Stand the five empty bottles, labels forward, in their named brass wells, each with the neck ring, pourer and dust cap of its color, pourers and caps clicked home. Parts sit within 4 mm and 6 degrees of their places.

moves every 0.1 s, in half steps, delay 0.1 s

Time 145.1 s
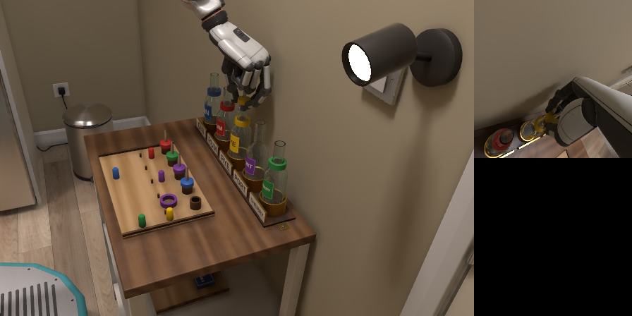C534 R511616491501600500593499463021t521542676i536584678m508585677r485561579l468559572e385530457

Rt506553476i493474489m499474487
R499494499t505547481i494477491m498477489r500501499
Rt505548480i495475490m499477488
R497496500t507555474i493472488m501473486
R497502500
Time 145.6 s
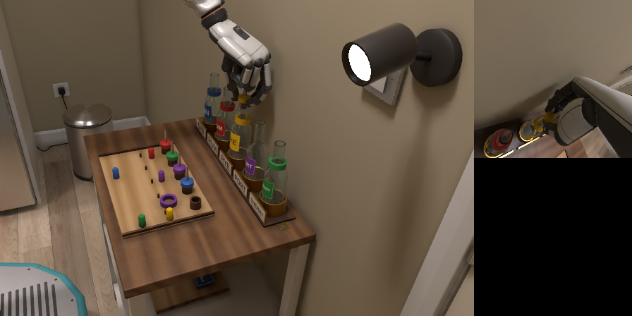C534 R511615491501600500593499463021t521542676i536585678m506584677r486562579l468559572e385530457

R499508499
R499512499i493470487m505479488
R499512499
R497506497
R497500497t505553474i495467486m504478488
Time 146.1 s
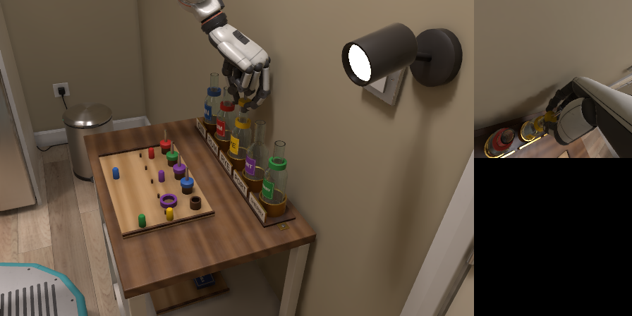C534 R511618492501600500593499463019t523544676i534588679m503581676r486562579l468559572e385530457

hold
hold
Ri488471487m500476487
hold
hold
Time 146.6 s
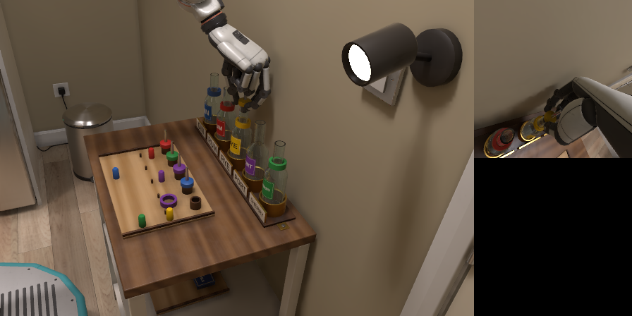C534 R511618492501600500593499463018t520544676i534586678m500581676r486562579l468559572e385530457

Rt508553474i494468486m507479488
hold
R497502497t503531489i497481493m504486493
R499502499t498503499i498498499m497496498
R499502499t497499500i498500500m495499500
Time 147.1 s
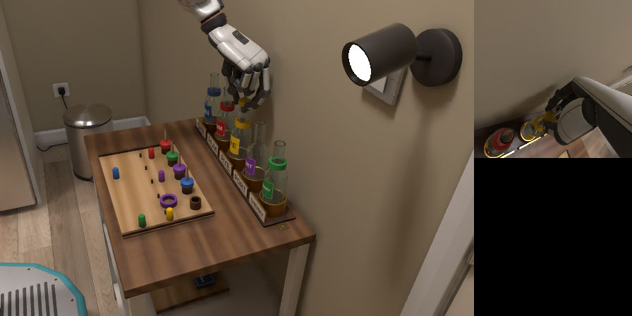C534 R511618491501600500593499463020t522543676i535588679m503582676r486562579l468559572e385530457

Rt498499500i498501500m497501500
Rt499499499i499502500m498502500
Rt499499499i499502500m499503500
Rt500495500i500508500m501511501r500497506l501498505
Rt501490500i500512499m505517501r500498505l501498504
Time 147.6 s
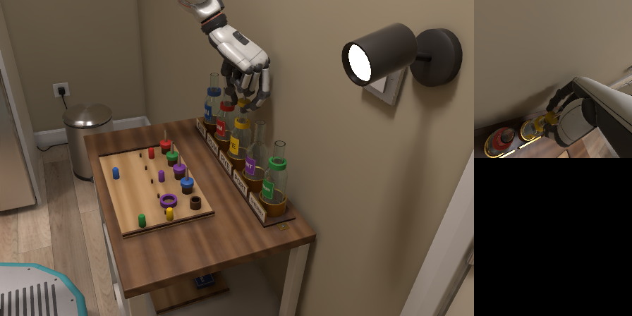C534 R511618491501600500593499463029t520539676i533592679m500587677r486561580l469559573e386531458

Rt501490501i500509499m507513501r500497509l501497508
Rr500499506l501499504
Rt500500501m504502500r500500505
Rt500503500r500500503l501500502
R499488499i501499500m502501500r500500503
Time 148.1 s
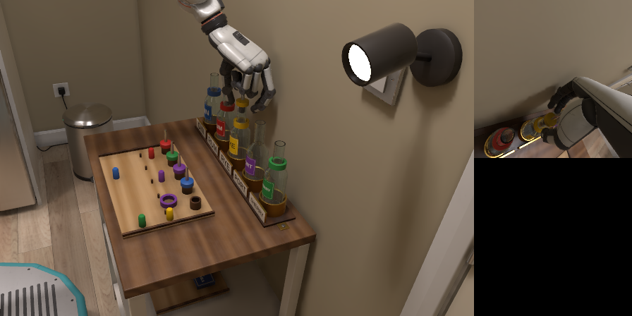C534 R511618491501600500593499463048t521531677i533601678m508600678r486558590l469556580e386531457

R499468499r500500503l500500502
R495450490501496499500r500499502l500500503
R489442471501488499500r500499502
R481460447500480500500
R472506430500474500500l501500501
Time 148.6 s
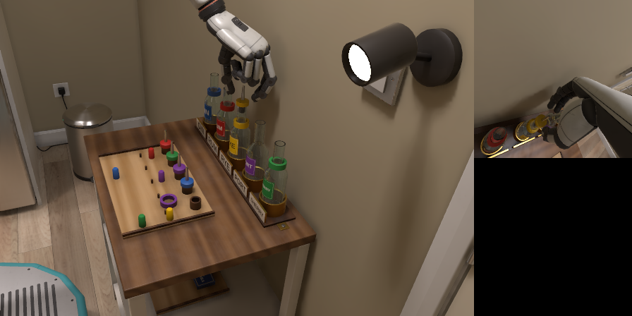C534 R508608485501600500596499471047t521532677i534600678m509601678r486557594l469556584e380525452

R466542419501470501500
R463552417501468501500
R464546426501470499500
R469536445501478499500
R474528457500482500500
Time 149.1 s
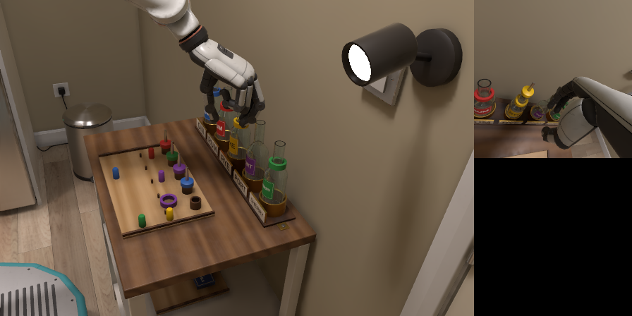C534 R500620466502600500600498498047t521532677i534600678m509601678r486557594l470556585e371519442

R476526461500484500500
R476526461501484501500
R474522463501484501500
R473524464500484500500
R470526464500484500500
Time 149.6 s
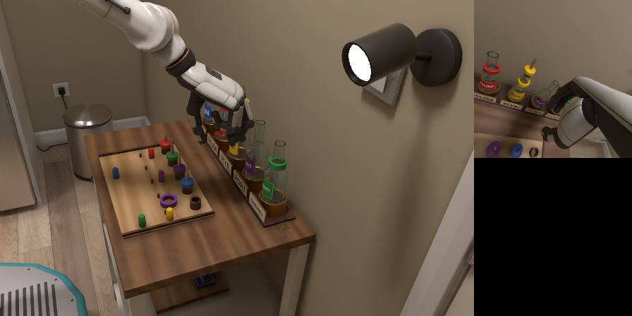C534 R493627456502600500599498514047t521532677i534600678m509601678r486557594l470556585e368517437

R472524466500484500500
R470524467500484500500
R469526469501484501500
R466526469501482501500
R466524469500482500500
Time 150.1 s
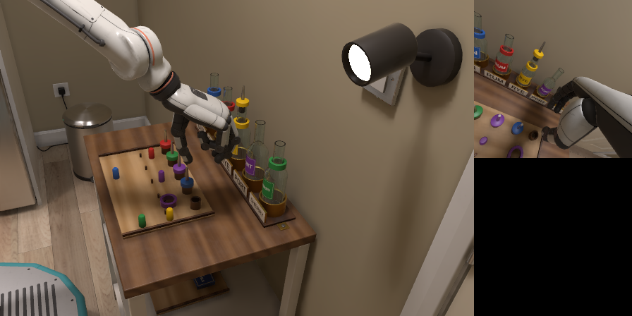C534 R485635447501600500595499530047t521532677i534600678m509601678r486557594l470556585e367517434

R465524470500484500500
R465526473500484500500
R465524473500484500500
R459530468501482501500
R449538461501476501500
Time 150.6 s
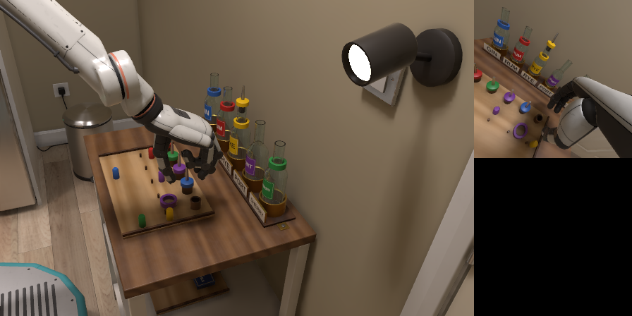C534 R476642439502600501590498544047t521532677i534600678m509601678r486557594l470556585e366516430

R450544462500476500500
R468542476500486500500
R485532489500494500500
R494516497
hold
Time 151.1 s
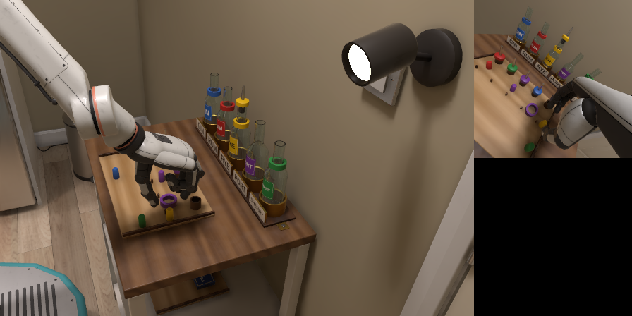C534 R468652433502600501583498555047t521532677i534600678m509601678r486557594l470556585e369518426

hold
hold
R500514497t500505500i500496500m500496500
R501528493m500491500
R500534494i500495500m500496500
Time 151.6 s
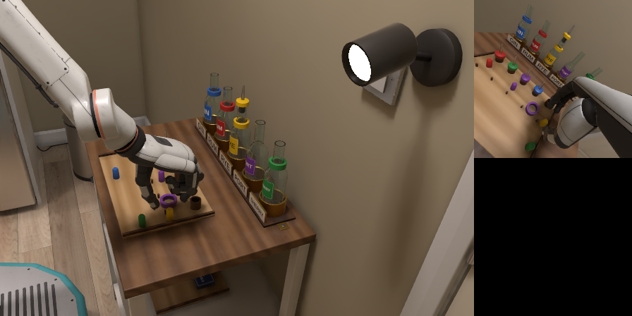C534 R469655432502600501583498555039t521536677i534597678m509596678r486557594l470556585e371519426

R500532497500500500500t500504500i500496500m500496500
R499530499t500504500i500496500m500497500
R499524499t500504500
R497512500t501509498i499495499m500496499r500500498l500500499
R497504500t500501500i500499500m500500501r500499500l500499500
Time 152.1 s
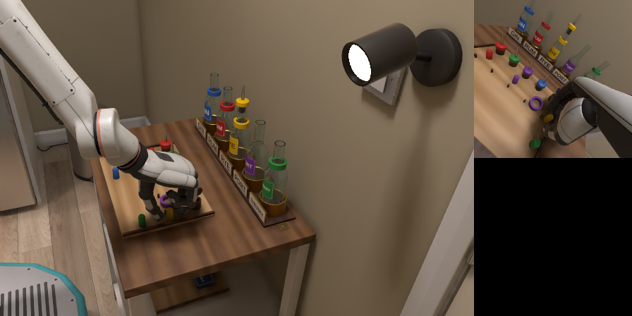C534 R469662432501600501583498555027t522543676i534591678m509591677r486557594l470556584e376522424

Rt500507498i499497499m500497499r500500499l500500499
Rt499497501i500501501m500501501r500500501l500500501
Rm500501500
hold
hold
R500498503
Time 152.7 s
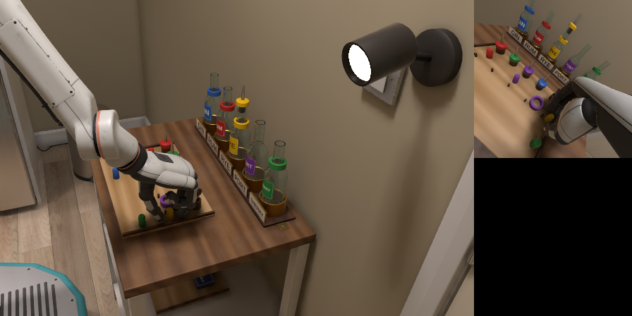C534 R469662432501600501583498555027t521542677i534591678m509591678r486557594l469555585e376522424

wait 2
R499498499
hold
Rt500505500i500494500m500495500
hold
Rt500505500i500494500m500495500
Rt500504500i500494500m500495500
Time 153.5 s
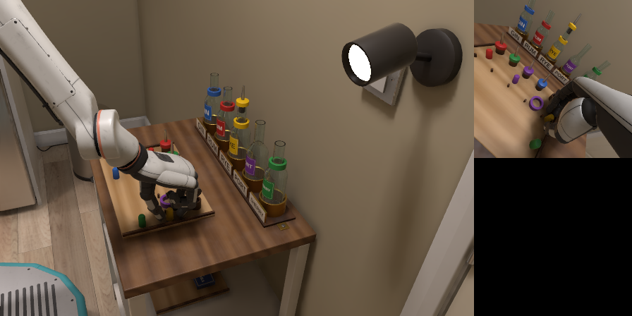C534 R469662432501600501583498555018t521546677i534586678m509587678r486557594l469555585e376522424

Rt500504500i500494500m500495500
Rt500504500i500493499m500495500
Rt500499500i500498499m500495500
Rt501499500m500495500
Rm500495500
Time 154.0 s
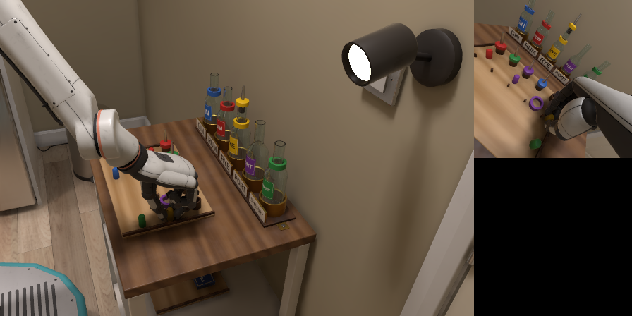C534 R469662432501600501583498555010t521548677i534580678m509579678r486557594l469555585e376522424

Rt501505499i499498500m500499500
Rt501512497i499495499m500498498r500500497l501501497
Rt500513496r500500496l501501496
R499486501t500513496i499493497m500496497r500500496
R499464501i498492497m500495497r500500496l501501496
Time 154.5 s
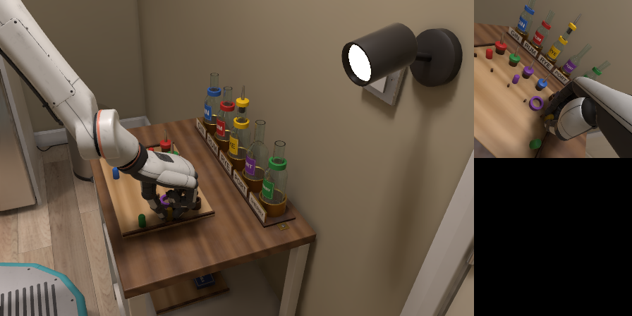C534 R469662432501600501583498555006t521551676i534580678m509578678r486557591l470556582e375521425

R508442512500506500500t502512497m499494497r500500496
R521428533500516500500r500500496l501501497
R529430546499520501500t503514496i498491497m499493498r500501496l500501497
R529446543499518501500t503516495i498490496m500493497r500501496l500501497
R524462536500516500500t503517494i498489496r500501496l500501497
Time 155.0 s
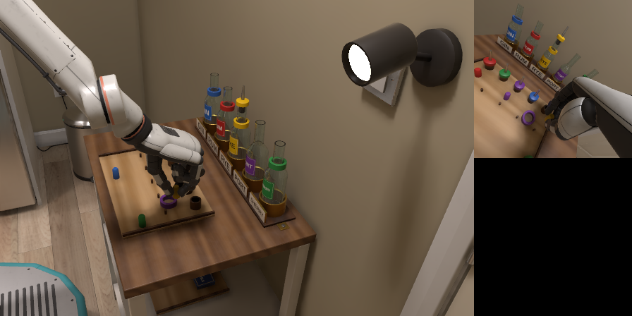C534 R474646439501600500589499545005t520552676i534579678m508576677r486558585l470558576e366517430

R521466533500516500500r499501496l500501497
R521464533500516500500r499501497
R523462534500516500500r499502498l500501498
R523464534500516500500
R523464534499516499500
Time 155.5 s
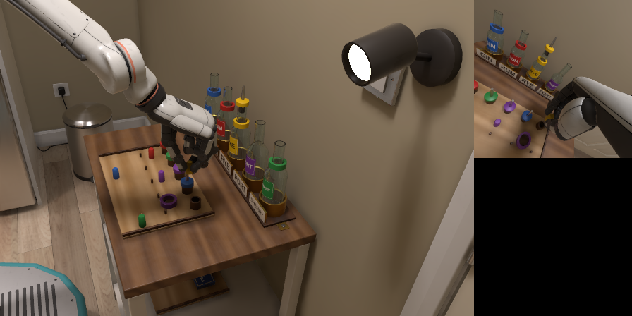C534 R480636449501600500595499531004t521552676i535579678m509576677r486559580l469560572e364515434

R523464534500516497500i497489496r500502499
R521464533501516499500
R521464533500516500500
R523462534500516500500
R523464534500516500500
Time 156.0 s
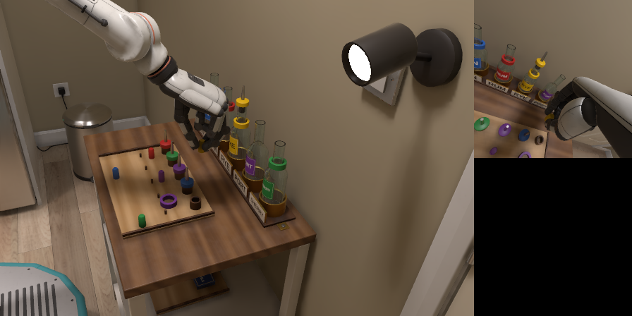C534 R487627458501600500599499517004t520552676i534579678m509576677r486561579l469560572e363515438

R523464532500516500500
R523464532499516499500
R521464533499516499500
R527456541499518499500
R538440556500526500500
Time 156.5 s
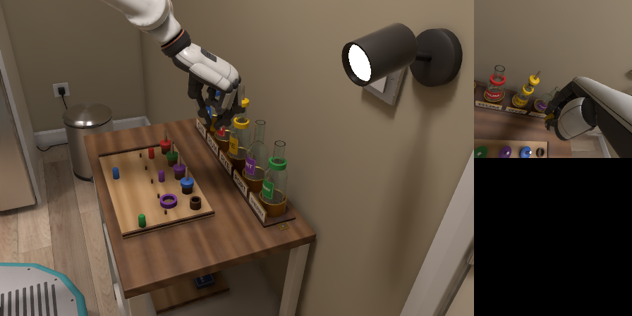C534 R493617468501600500600499501004t520552676i534579678m509576677r486561579l469560572e366517442

R545430566500530500500
R545428569499532499500
R544432568499530499500
R544436568499530499500
R536462552499524499500
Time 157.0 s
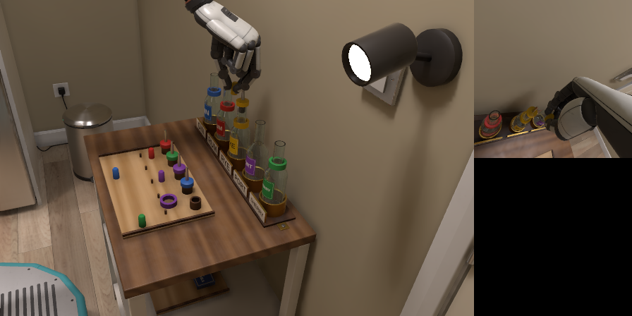C534 R506599486502600500596498473004t520552676i534579678m509576677r486561579l469560572e378524453

R521502533500514500500
R508522512
hold
R499500499501500499500
hold
